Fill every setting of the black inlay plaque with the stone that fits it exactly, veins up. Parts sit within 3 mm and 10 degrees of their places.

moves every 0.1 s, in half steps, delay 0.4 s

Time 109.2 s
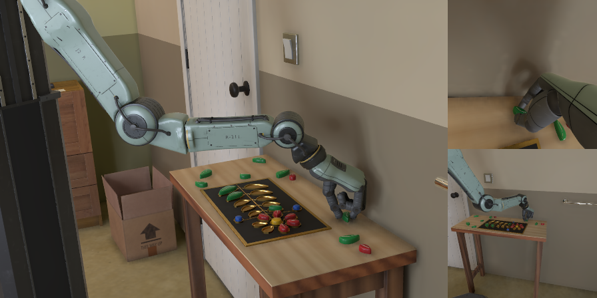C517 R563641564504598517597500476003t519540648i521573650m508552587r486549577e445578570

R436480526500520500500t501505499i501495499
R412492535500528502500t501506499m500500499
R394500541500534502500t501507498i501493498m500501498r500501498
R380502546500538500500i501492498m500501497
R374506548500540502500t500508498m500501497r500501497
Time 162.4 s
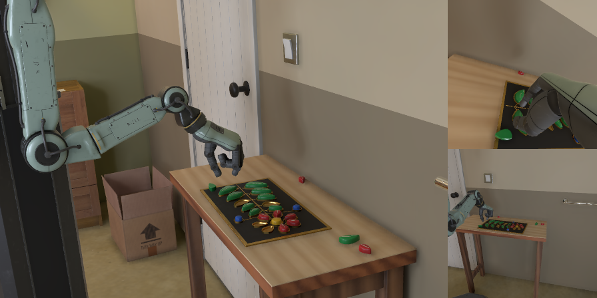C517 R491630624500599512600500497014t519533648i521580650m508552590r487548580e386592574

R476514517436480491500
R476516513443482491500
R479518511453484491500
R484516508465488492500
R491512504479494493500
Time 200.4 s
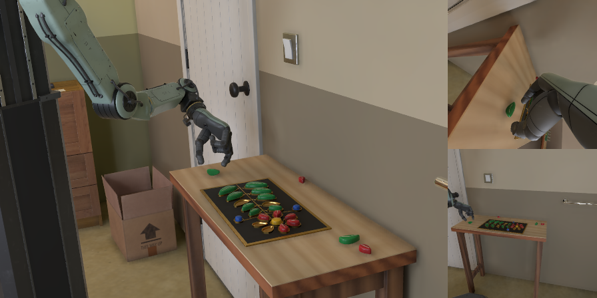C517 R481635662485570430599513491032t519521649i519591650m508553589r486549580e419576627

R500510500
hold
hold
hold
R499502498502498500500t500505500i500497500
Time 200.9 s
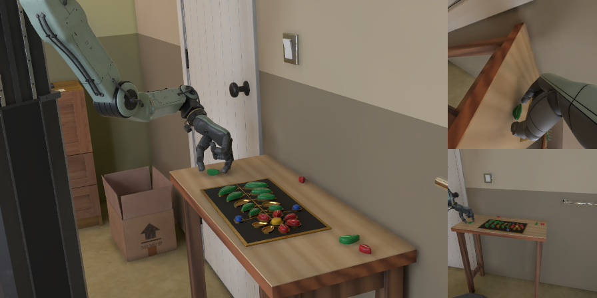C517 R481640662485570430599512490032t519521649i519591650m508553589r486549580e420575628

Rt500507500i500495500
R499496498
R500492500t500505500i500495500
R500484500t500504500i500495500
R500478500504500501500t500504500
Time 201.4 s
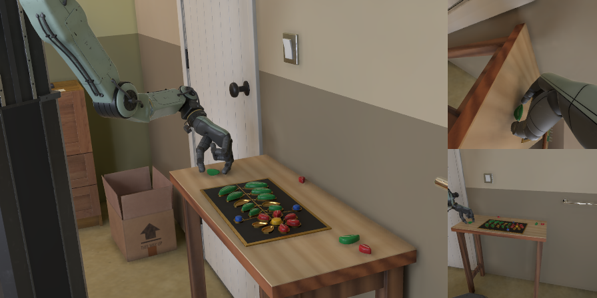C517 R481641662485571431599512491029t519523649i519590650m508552589r486549580e420576628

R500480498515502499500t500504500i500495500
R499484494524502495500t500504500i500495500
R500490492534502494500t500504500i500495500
R500494492541502493500t500504500i501495500
R500496490547504493500t500504500i501495500
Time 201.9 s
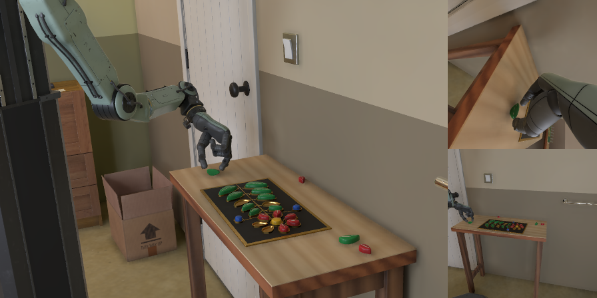C517 R481637662485573433599512492018t519531649i520583650m508552589r486549580e419577626

R500496490551504493500t500504500i501495500
R501498488555502492500t500504500i500495500
R501498488560502491500t500505500i500495500
R499500487563502492500t500505500i500495500
R499502487563500492500t500505500i501495500
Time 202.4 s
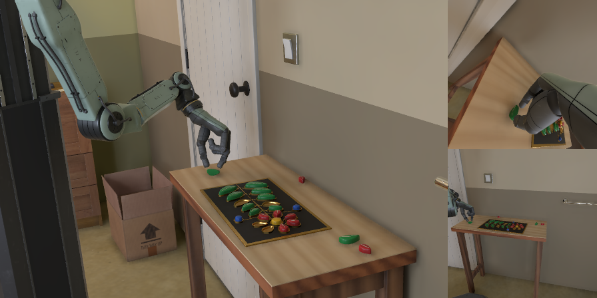C517 R481636662489593466599509493008t519536649i521576650m508552589r486549580e413586609

R499506487561500492500t500505500i501495500
R501510488559500493500t500505500i501495500
R500514490555500492500t500505500i501495500
R500518492551500493500t500505500i500496500
R500522492546500494500t500503499i500496499r500500499
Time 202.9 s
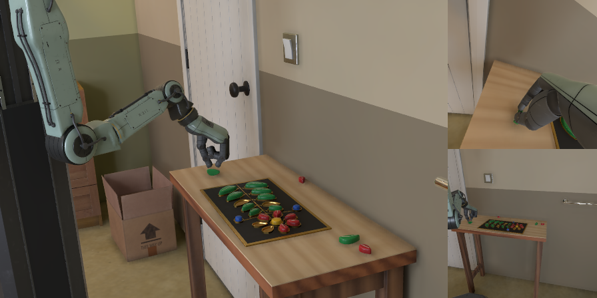C517 R482636661496597523600505497000t520543649i522568650m508552589r486549580e399592584

R502518492536500496500t500508497i501491497m500500497r500500496
R501518494523500499500t500509497m500500496
R502512499511500498500t500509497i501491497r500500496
R500508500m500500496r500500497
R498510500500500500500m500500496r500500497
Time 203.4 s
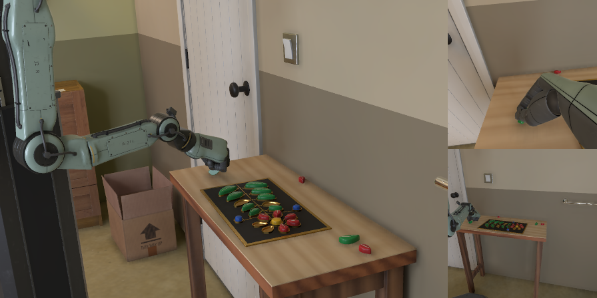C517 R482638661500576565600501499000t520548649i522563651m508552589r486549580e383592570

R500514500m500500496r500500497
R500512500m500500496r500501497
R500510500t501508498m500500496r500501497
Rt500504499i501496499m500501497r500501497
Rm500501500r500501499
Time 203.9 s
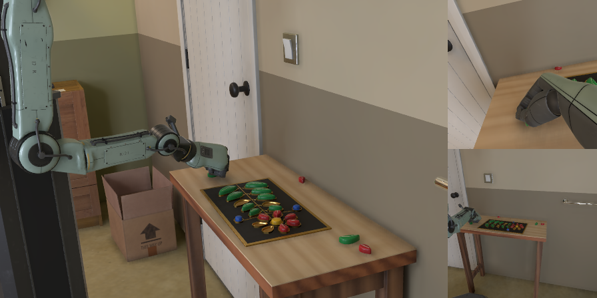C517 R482641660501570571600500499000t519549649i522563650m508553582r487549574e381592569

Rt500508497i502491497m500500501
Rm500500499r500501499
Ri501491497
R500502502t499505498i500495498m499500500r499500500
R500498502t499494500i498506500m500499506r500498505
R500492502t499485500i498516500m500501509r500497508
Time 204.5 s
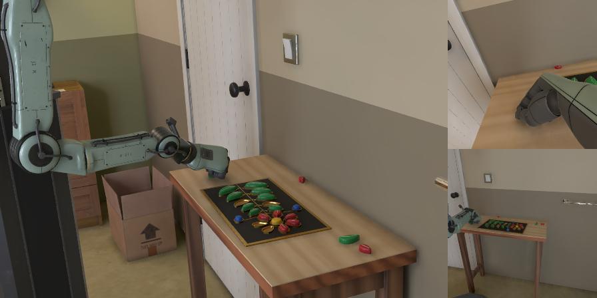C517 R482642660501570571600500499000t520549649i523563651m508553579r486551570e381592570

R500486500t500483501i498520501m500500507r501497508
R500478500i498513500m500500507r500499506
R500468500500498500500t500494500
R502468500494490501500m500500502r500501502
R504474499488480499500m500500501
R506484499484468498500
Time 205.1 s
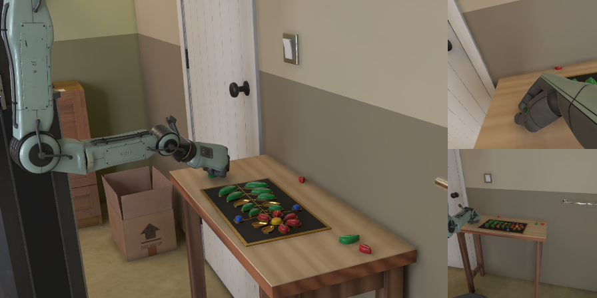C517 R482640661501571571600500499008t519537649i521576651m508553586r486548576e381592569

R506492501478458497500
R508496502475452494500
R508496502472446489500
R506496501471442485500
R503494503473440483500
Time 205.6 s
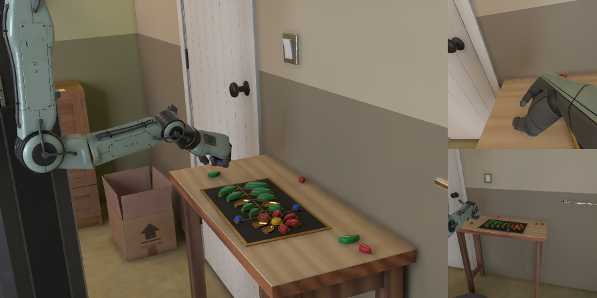C517 R482633660491576564599500514016t520531649i520581650m508553590r487548580e384592572

R501496502474440481500
R502496500477440476500
R500498502479440475500
R498500501484440474500
R496500499488444473500
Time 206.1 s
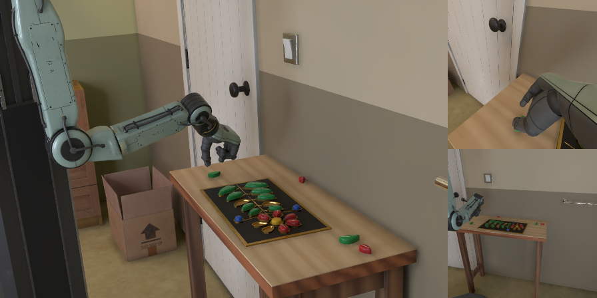C517 R483633659475591533579500561016t520531649i520581650m508553590r487548580e399592581

R495502497491452475500
R497502497494464480500
R498502500496478489500
R500500500499488494500
hold
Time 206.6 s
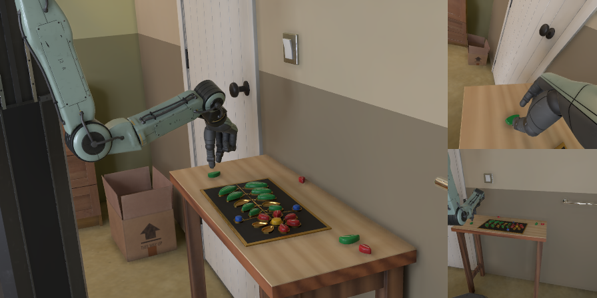C517 R483633658489599504534500594016t520531649i520581650m508553590r487548580e409591586

hold
R500500500500506502500t500501500
R500500498499512504500
R500500498502526509500
R502502499505538514500
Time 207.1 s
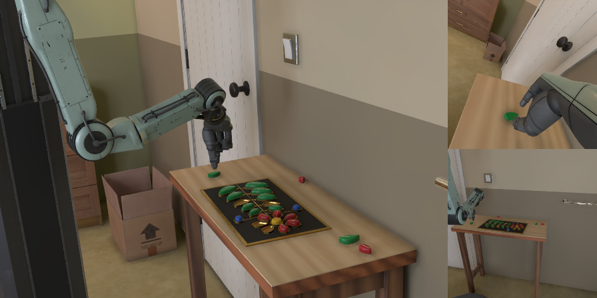C517 R483633658500600500514500599016t520531649i520581650m508553590r487548580e410591587

R501502496507548516500
R501502496508556518500
R501502494510560517500
R499502494513560515500
R497502493515560514500
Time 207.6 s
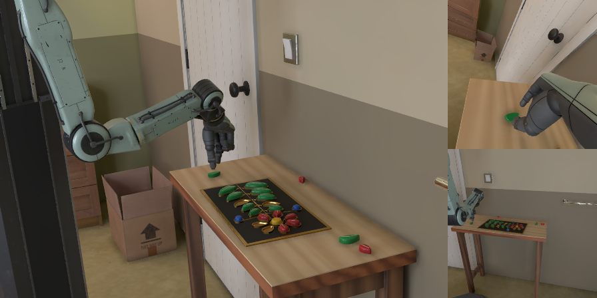C517 R483634658495600501528500596015t520532649i520581650m508553590r487548580e408591586

R497502493516562512500
R497502493516560510500
R495504495519556508500
R495504495518552504500
R495502497516548502500
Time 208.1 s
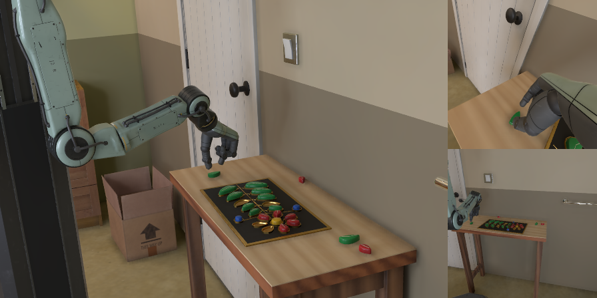C517 R483634657483596520578500563015t520532649i520581650m508553590r487548580e398593581

R495502497516546502500
R493504496516542502500
R495504497515540499500
R495504497513540499500
R494502499513540499500
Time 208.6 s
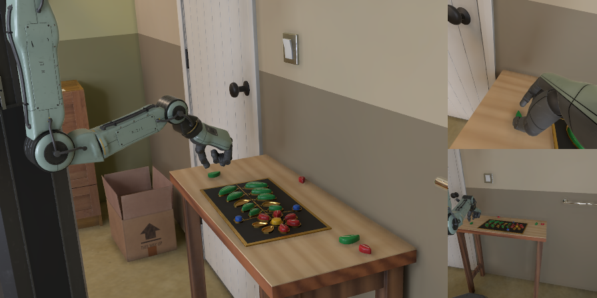C517 R483634656492591541598500519015t520532649i520581650m508553590r487548580e387592573

R492504498513538497500
R494504501514538495500
R494504501514540495500
R494502501512540494500
R494502501512540493500
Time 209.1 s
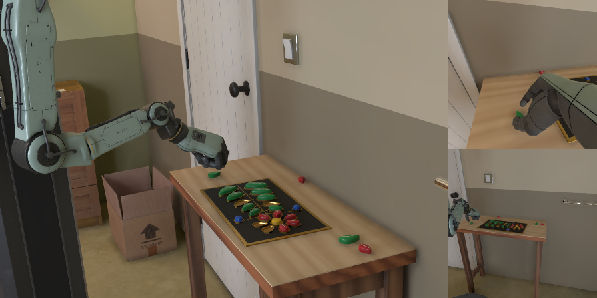C517 R482635656513584553597500476015t520532649i520581650m508553590r487548580e383592568

R493504503512546491500
R491506504512550491500
R493504504511548488500
R495504505509546488500
R495504505506536491500
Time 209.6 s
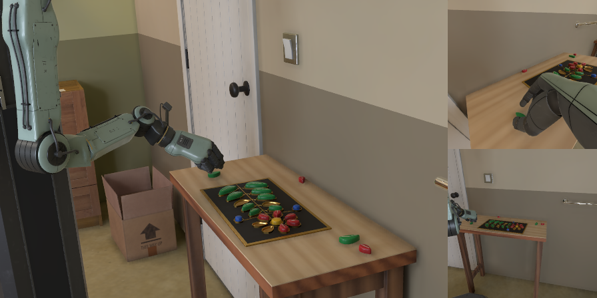C517 R481635656539575553581500441015t520532649i520581650m508553590r487548580e387592567

R497502503503524495500
R500500500503512497500
hold
R500500500
hold
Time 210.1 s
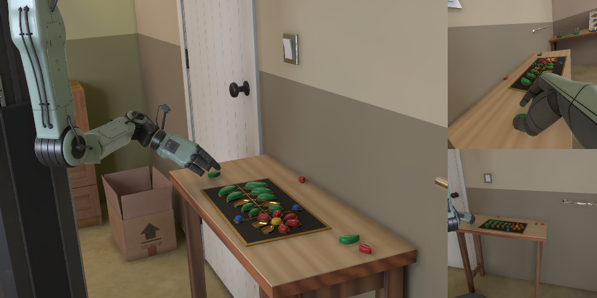C517 R480636656567564538550499413015t520532649i520581650m508553590r487548580e394593580

hold
R500504500500502502500
R500508500
R500514500
R500520500
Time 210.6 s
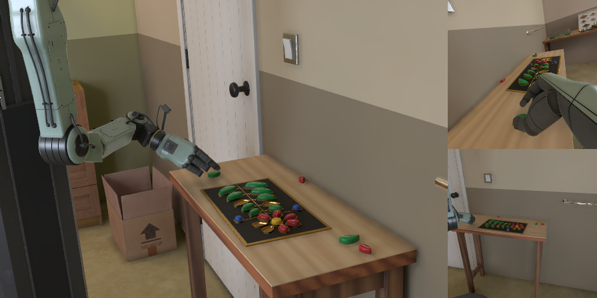C517 R480636656570563535545500411015t520532649i520581650m508553590r487548580e395593582

R500522500
R500522500
R500516500
R498510500
hold
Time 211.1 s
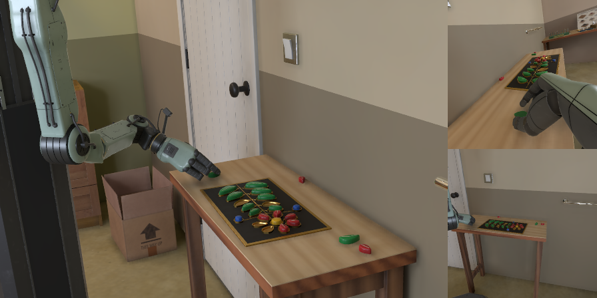C517 R480639656570563534544500410015t520532649i520581650m508553590r487548580e395593583

Ri500499500
Rt498499500
hold
R500504500t498501500i500497499
Rt498504500i500493500
Rt499504500
Rt499505500
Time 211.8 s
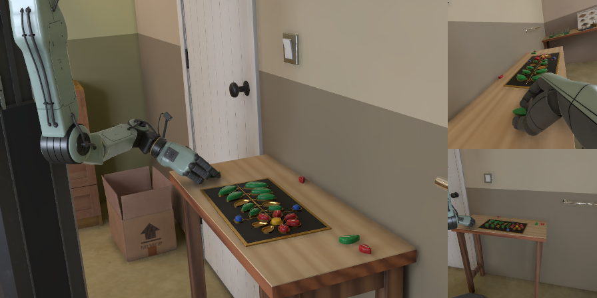C517 R480642656570563534544500410015t521533649i520581650m508553590r487548580e395592584

Rt499505500i501494500
Rt498504500i501493500
Rt498505500i501492500
Rt499503499i501495498m500500499r500500499
Rt499507498i501492497m500500496r500500497
Rt499508497i501492496r500500496
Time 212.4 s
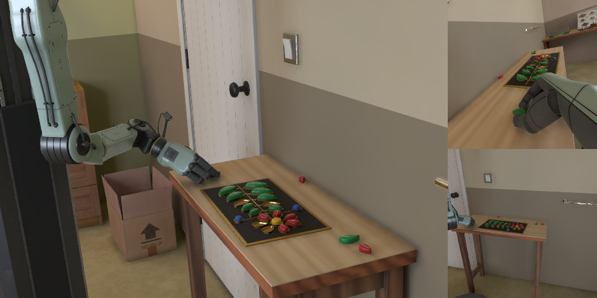C517 R480642656570563534544500410008t521536649i521575651m508553590r487548580e395592584

Rt499510497i501490497m500500496
Rm500500496r500500496
Rm500500496
R500496498
R500488498m500500496r500501497
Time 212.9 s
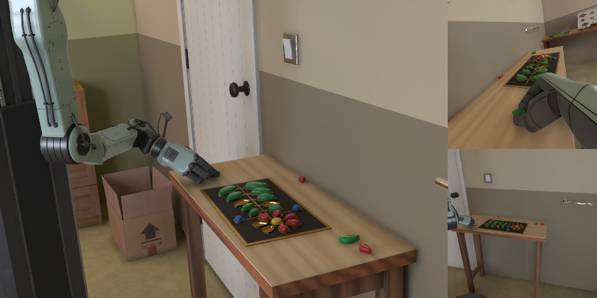C517 R480642656569563534544500410005t521538649i521571651m508553588r487549578e395593584

R500474500t500508498i501492498r500501497
R500466500499498504500t501506499i501494499m500500496r500501497
R502468500495490511500t501505499m500500499r500501499
R502476500490482518500t501506499i501494498m500500501r500500501
R503484503484474525500m500500503
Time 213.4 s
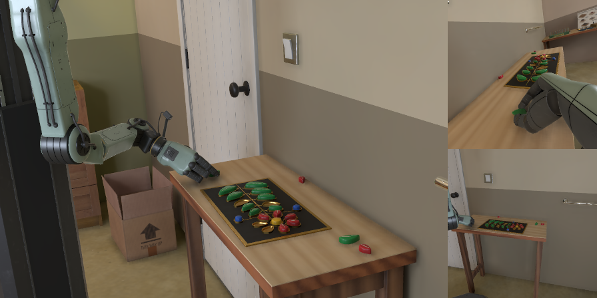C517 R480641656569564534544500410005t520538649i521571651m508553582r487549573e395593584

R505490503478468532500
R505494503472464532500
R504494507470464532500
R504494509466462531500
R504496509462460530500
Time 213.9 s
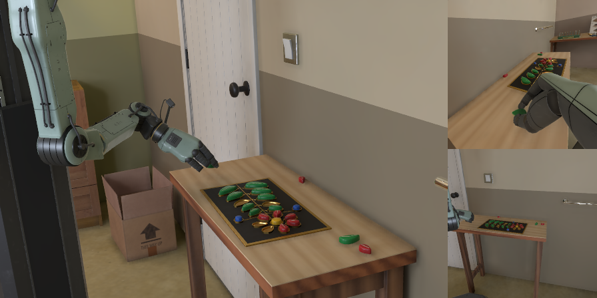C517 R480634657555575537555500417005t520537649i521571651m508553580r487550572e394593580

R504496511458460529500
R503496513455458526500
R501498515453458524500t502507498r500500501
R498500516450458519500
R496500516449456515500
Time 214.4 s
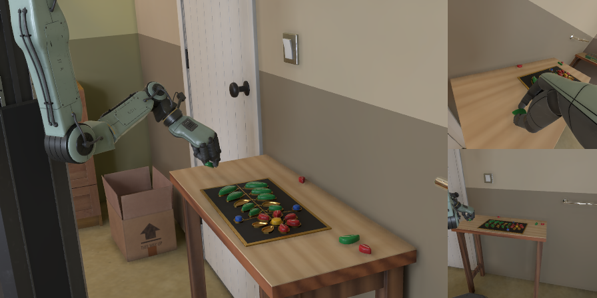C517 R479634658517596523581500442005t520538649i521572651m508553581r487550572e398592586

R494502515450458511500
R492504515449458507500
R492504515448456502500
R491506514449458498500
R487506513448458492500
